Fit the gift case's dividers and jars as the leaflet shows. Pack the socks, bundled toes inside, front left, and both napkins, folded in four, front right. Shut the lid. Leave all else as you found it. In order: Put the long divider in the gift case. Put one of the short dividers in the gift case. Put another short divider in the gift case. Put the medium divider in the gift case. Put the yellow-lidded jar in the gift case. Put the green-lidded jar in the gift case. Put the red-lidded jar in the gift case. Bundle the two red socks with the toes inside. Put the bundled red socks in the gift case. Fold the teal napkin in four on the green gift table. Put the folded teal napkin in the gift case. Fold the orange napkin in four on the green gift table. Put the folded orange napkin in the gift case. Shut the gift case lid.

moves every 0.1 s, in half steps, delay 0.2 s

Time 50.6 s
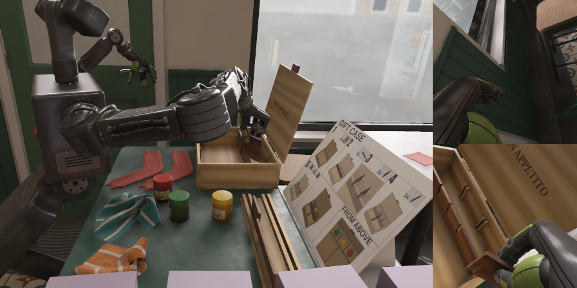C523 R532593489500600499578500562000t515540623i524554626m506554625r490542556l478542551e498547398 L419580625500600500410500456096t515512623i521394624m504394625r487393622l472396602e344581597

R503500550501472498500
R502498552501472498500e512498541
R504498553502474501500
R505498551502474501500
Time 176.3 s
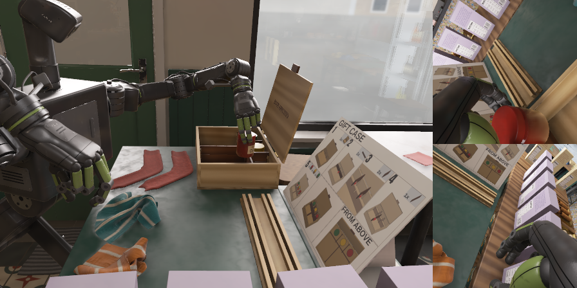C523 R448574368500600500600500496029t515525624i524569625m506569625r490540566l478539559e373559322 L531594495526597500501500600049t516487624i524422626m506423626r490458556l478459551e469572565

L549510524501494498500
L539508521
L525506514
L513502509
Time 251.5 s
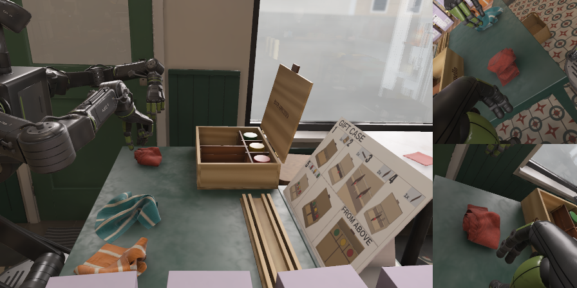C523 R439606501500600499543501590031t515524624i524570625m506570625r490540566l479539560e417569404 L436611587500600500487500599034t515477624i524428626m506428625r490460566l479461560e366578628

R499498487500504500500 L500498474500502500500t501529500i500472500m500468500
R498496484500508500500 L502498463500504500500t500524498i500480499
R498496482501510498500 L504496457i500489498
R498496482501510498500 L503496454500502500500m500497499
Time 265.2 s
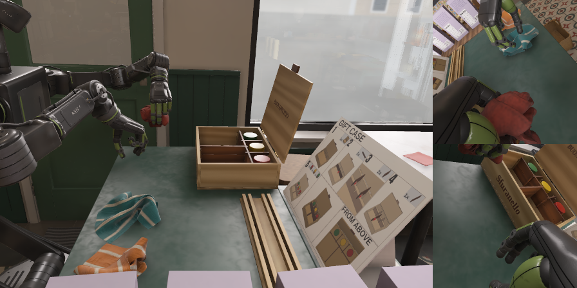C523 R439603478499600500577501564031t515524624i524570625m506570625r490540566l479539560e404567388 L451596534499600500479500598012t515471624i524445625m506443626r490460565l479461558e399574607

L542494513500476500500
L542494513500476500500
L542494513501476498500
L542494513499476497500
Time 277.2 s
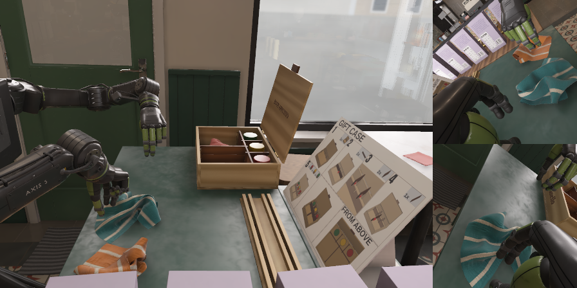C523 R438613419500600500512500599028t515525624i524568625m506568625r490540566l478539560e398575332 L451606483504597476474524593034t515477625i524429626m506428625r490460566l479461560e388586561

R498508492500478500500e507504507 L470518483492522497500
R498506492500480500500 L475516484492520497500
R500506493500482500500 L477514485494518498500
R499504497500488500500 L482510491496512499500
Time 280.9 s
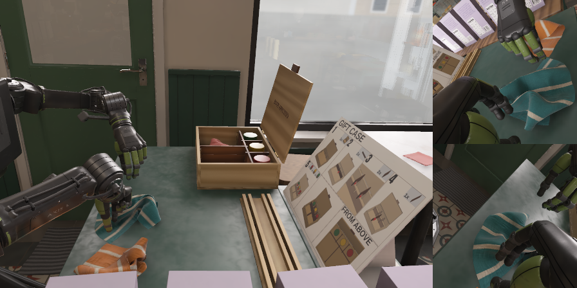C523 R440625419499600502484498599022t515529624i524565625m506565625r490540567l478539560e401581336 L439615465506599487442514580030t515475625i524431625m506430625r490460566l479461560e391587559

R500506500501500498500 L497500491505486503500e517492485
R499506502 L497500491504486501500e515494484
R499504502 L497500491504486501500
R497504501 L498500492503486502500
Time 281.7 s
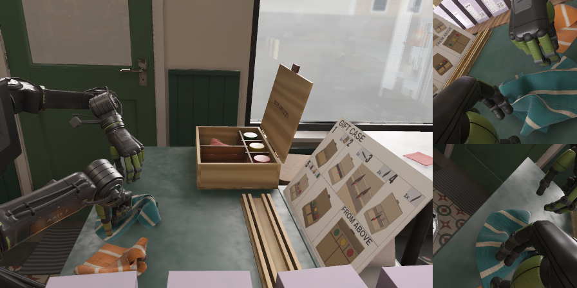C523 R440628419500600503484497599022t515529624i524565625m506565625r490540567l478539560e400582336 L439617461505600495424507565030t515475625i524431625m506430625r490460566l479461560e397585553

R497506501 L500512500503486502500
R497504501 L499512502502484504500
R497504501 L497512501502484504500
R500504500 L497510501502486504500
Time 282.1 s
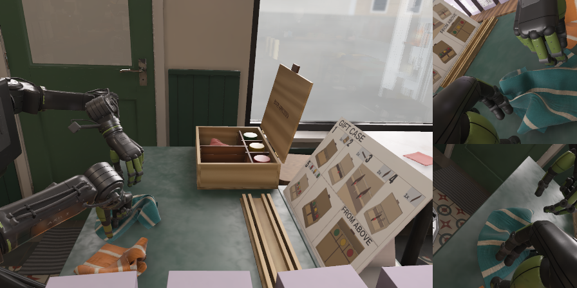C523 R440629419500600503484497599022t515529624i524565625m506565625r490540567l478539560e400583336 L439619461503600498418504556030t515475625i524431625m506430625r490460566l479461560e399586550

R500504500 L499510502502488504500
R497502501 L500506500502492501500
R497500501 L498504499502496501500
hold
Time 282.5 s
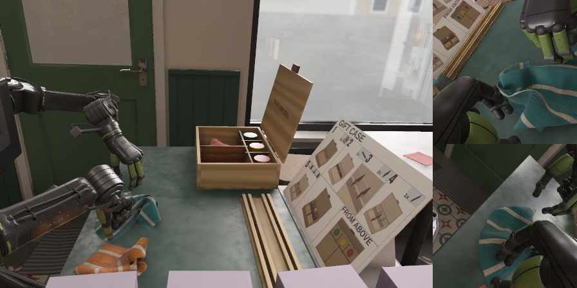C523 R440631419500600503484497599022t515529624i524565625m506565625r490540567l478539560e400584336 L439622461500600499412501548030t515475625i524431625m506430625r490460566l479461560e400587548

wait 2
R499498502 L499500502
R499500502 L497504501
L498510499
R497500501 L498512499
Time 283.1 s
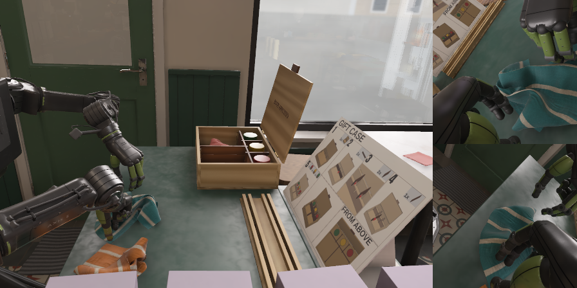C523 R440631419500600503484497599022t515529624i524565625m506565625r490540567l478539560e400584336 L439622461500600500412500547030t515475625i524431625m506430625r490460566l479461560e401588547

R497502501 L498516499
L497518498
R499502502 L498518496
L499516497
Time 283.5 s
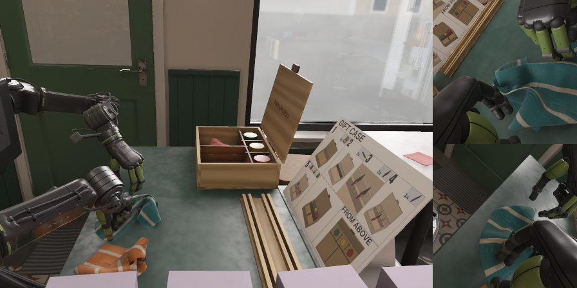C523 R440631419500600503484497599022t515529624i524565625m506565625r490540567l478539560e400584336 L439626461500600500412500547030t515475625i524431625m506430625r490460566l479461560e400590547

R497500501 L498510499
L498506499
hold
hold
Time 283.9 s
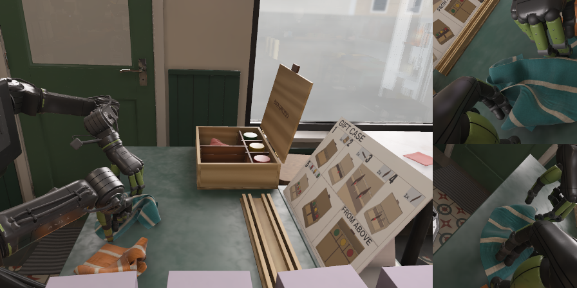C523 R440632419500600503484497599022t515529624i524565625m506565625r490540567l478539560e400584336 L439629460500600500412500547030t515475625i524431625m506430625r490460566l479461560e400592546

L499498502
hold
Lt500494500i500505500m500505500
hold
Lt500494500i500506500m500505500
Lt500494500i500506500m500505500
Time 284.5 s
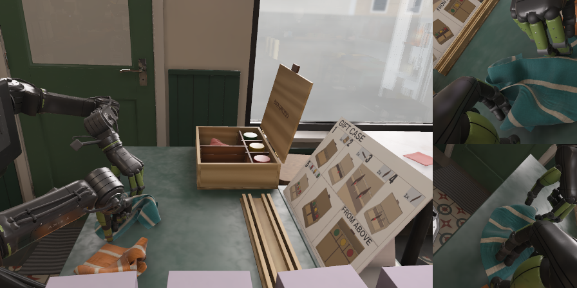C523 R440632419500600503484497599022t515529624i524565625m506565625r490540567l478539560e400584336 L439630460500600500412500547024t515472625i524433626m506433626r490460566l479461560e400592546

Lt500495500i500506500m500505500
Lt500494500i500506500m500506500
Lt500494500i500506500m500506500
Lt500494500i500506500m500506500
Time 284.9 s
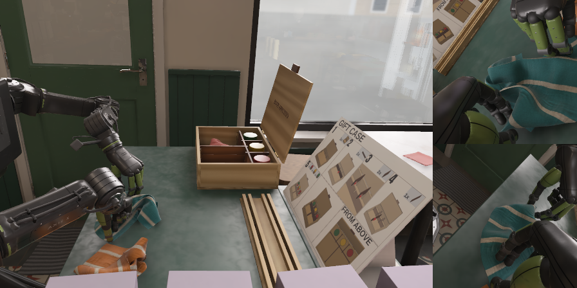C523 R440632419500600503484497599022t515529624i524565625m506565625r490540567l478539560e400584336 L439630460500600500412500547010t515465625i524441626m506440626r490460566l479461560e400592546

Lt500494500i500506500m500506500
Lt500493499i500507499m500506499
Lt500493499i500507498m500506499
Lt500495499m500507499
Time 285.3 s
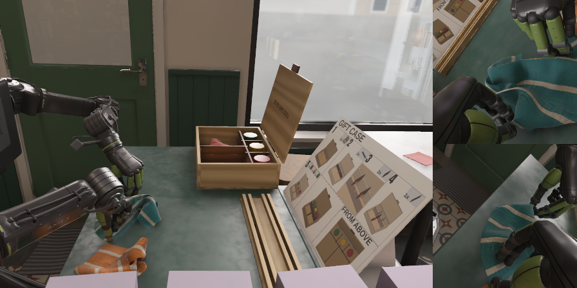C523 R440632419500600503484497599022t515529624i524565625m506565625r490540567l478539560e400584336 L439630460500600500412500547000t515460625i524447626m506446626r490460566l479461560e400592546

Lt501487495i497507497m499506496r500500499l500500499
Lt503476490i495511495m499511493r500500497l500500497
Lt504467484i494515493m498515490l501500497
Li495516493m498515491r500500497
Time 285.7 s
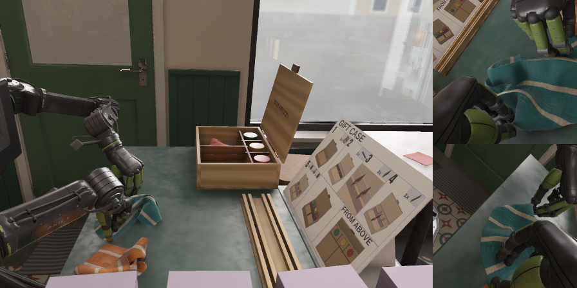C523 R440632419500600503484497599022t515529624i524565625m506565625r490540567l478539560e400584336 L439630460500600500412500547000t514460625i524450626m506448626r490460565l479461559e400592546

Lr500500497l501499498
Lt504469486i493512495l500500498
Li494513494r500500497l500500498
Lm499514492l500500498
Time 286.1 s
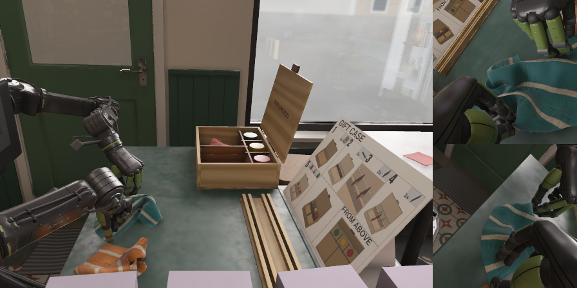C523 R440632419500600503484497599022t515529624i524565625m506565625r490540567l478539560e400584336 L439630460500600500412500547000t513458625i525452625m506449625r490460561l479460556e400592546

Li497516493r500500497l500499498
Ll500499498
Lr499499498l500499498
Li495513494
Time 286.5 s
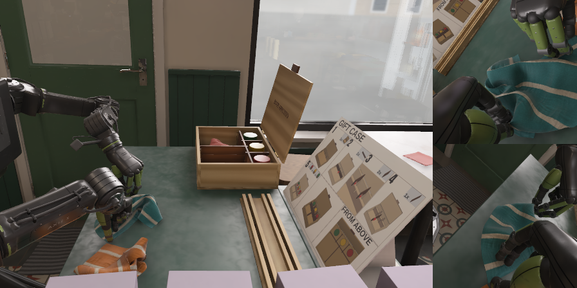C523 R440632419500600503484497599022t515529624i524565625m506565625r490540567l478539560e400584336 L439630460500600500412500547000t512458625i523451625m506448626r491460558l479460553e400592546

Lr500499499l500499499
Li495513494r500498499
hold
hold
R499500502
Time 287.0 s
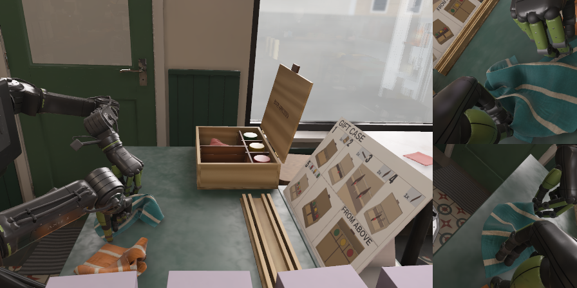C523 R440632419500600503484497599022t515529624i524565625m506565625r490540567l478539560e400584336 L439630460500600500412500547000t511458625i522452625m506448626r490458556l478458551e400592546

R499502502
R497504501
R497504501
R498506499
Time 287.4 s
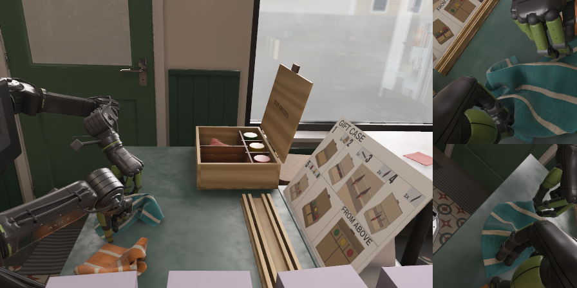C523 R440633420500600503484497599022t515529624i524565625m506565625r490540567l478539560e400585336 L439630460500600500412500547000t512458625i524453625m506448626r490457556l478458551e400592546

hold
R497504501
Rt499498500
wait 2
Rt500503501i500495500m500495500
hold
Rt500504500i500495500m500495500
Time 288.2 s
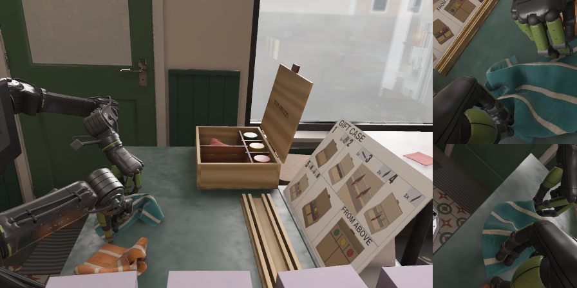C523 R440633419500600503484497599021t515529624i524565625m506565625r490540567l478539560e400585336 L439630460500600500412500547000t512458625i524453625m506448626r490457556l478458551e400592546

Rt500506500i500495500m500495500
Rt500507500i500495500m500495500
Ri500494500m500495500
R496504502t500509499i500494500m500495500
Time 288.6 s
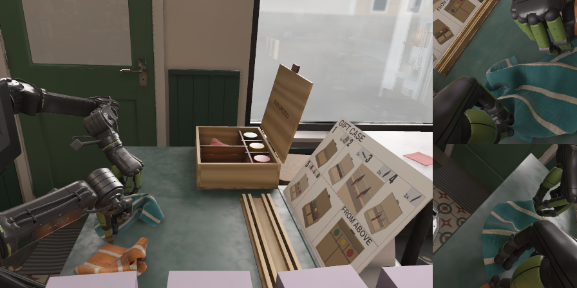C523 R440632419500600502484498599012t515531625i524558626m506558626r490540567l478539560e400585336 L439630460500600500412500547000t512458625i524453625m506448626r490457556l478458551e400592546

R498502503t500510499i500495500m500495500
Rt500509499
R496502502t500510497i499494498m500496498r500500499l500500499
Rt501518493i497490496m499491496r500500497l501500497
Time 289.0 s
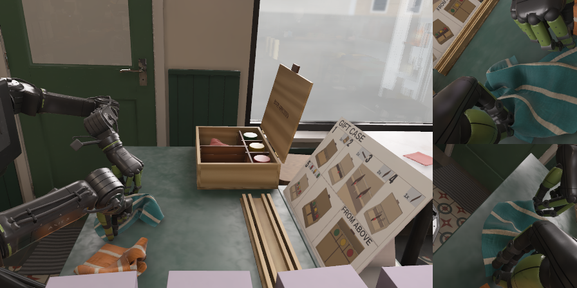C523 R440632419500600502484498599000t515539625i524552626m506552626r490540567l478539560e400584336 L439630460500600500412500547000t512458625i524453625m506448626r490457556l478458551e400592546

R497502501t503526487i496486494m498487493
Rt504527487i496486494m498487493r500500497l501501497
R497502501r500500497
Rt502527487i495486493r500500497l500500498
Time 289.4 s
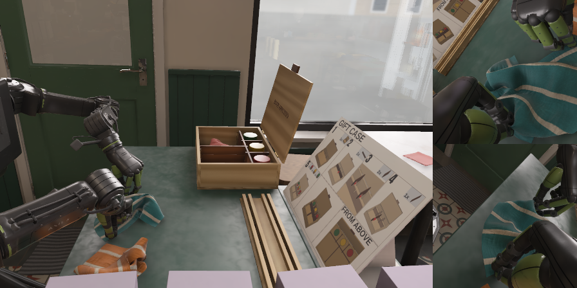C523 R440633419500600503484497599000t516544624i525548625m508549625r490540564l479539557e400585336 L439630460500600500412500547000t512458625i524453625m506448626r490457556l478458551e400592546

Rt503527487i496485493r500500497l500500498
Rr500500497l500500498
R497504501r500501497l500501498
R497504501i493488494m497488493l500501498
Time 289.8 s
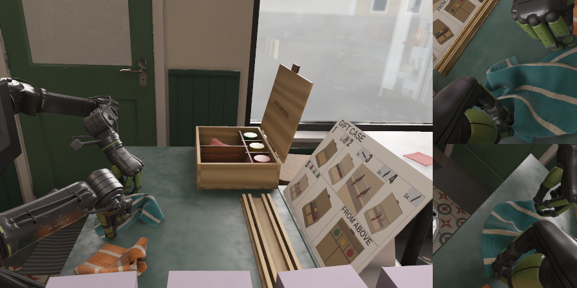C523 R440633419500600503484497599000t516544624i525548625m508549625r490540560l479540554e400585336 L439630460500600500412500547000t512458625i524453625m506448626r490457556l478458551e400592546

Rr500501498l500501498
Rm498487493r500501498
Ri495487494l500501499
Rr499501499
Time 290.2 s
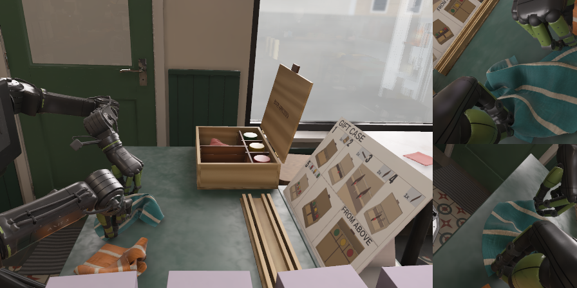C523 R440633419500600503484497599000t514547623i524547625m505548625r490541557l478541552e400585336 L439630460500600500412500547000t512458625i524453625m506448626r490457556l478458551e400592546

Rr499502499
Rm500488493
R499502502
R499498502 L499494502500498500500
R497490501497502501500 L499490502
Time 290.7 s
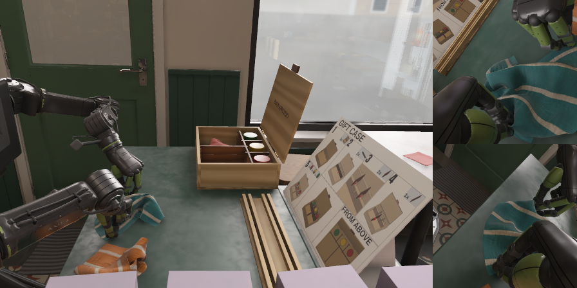C523 R440633419500600503484497599000t514547623i522548625m505548625r490543556l478542551e400585336 L439630460500600500412500547000t512458625i524453625m506448626r490457556l478458551e400592546

R497476501497504501500 L496482502
R499466502498504499500 L496478502500498500500
R501460503498506499500 L497474505500496500500e505482503
R499460504497508501500 L497472505
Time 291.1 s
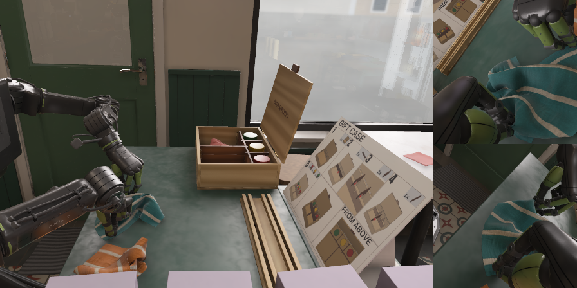C523 R440631419499600502485498599000t515546623i522548625m506548625r490543556l478542551e400584336 L439628460500600500411500546000t512458625i524453625m506448626r490457556l478458551e400591546

R499464504497510501500t501505499i500498499m499498499r500499502l501499501 L498472506500496500500
R501466506498512499500r500499503l501499503 L500472507
R501470506498514499500t501506498m500498498r500499504l501499503 L499472509500496500500
R500474507500514500500t501508497i499495498m500496497r500500501l500500501 L498472511500494500500
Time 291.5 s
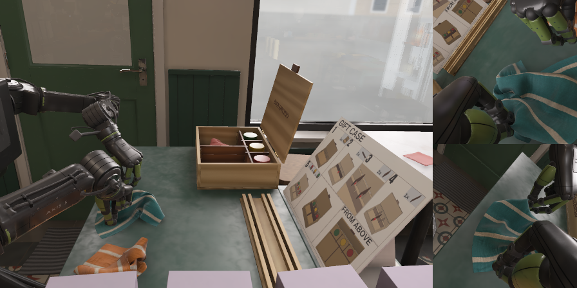C523 R440623420500600500491500600000t515546623i523549625m506549625r490543556l478542551e401581336 L439622461500600500410500543000t512458625i524453625m506448626r490457556l478458551e401588546

R502474508500514500500t501504497i499496498m500497498r500501497l500501498 L498474513500494500500
R503474507500514500500t501501499i500498499m499499499r500501497 L500474512500496500500
R503474507500516500500t501499500i500499500m499500500r500500499l501500500 L498474513500496500500
R503474507500516500500t501500499r500499502l501499502 L498474513500494500500
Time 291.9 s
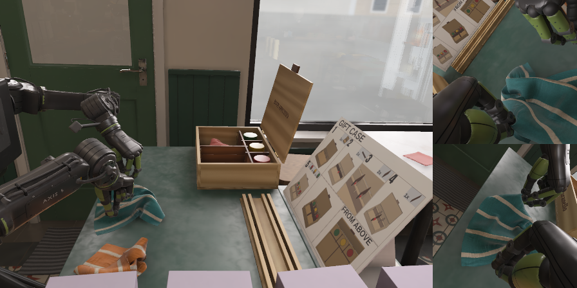C523 R441617421500600500502500600000t515546623i524550625m506550625r490542558l478541553e401578336 L439617463500600500408500540000t512458625i524453625m506448626r490457556l478458551e401585547

R502474508500514500500r500499503 L500474512500494500500
R500476507500514500500 L500474512500494500500
R501474506500516500500l500499501e499480497 L498474513500494500500
R503474507501516498500r500500501 L498474513500494500500
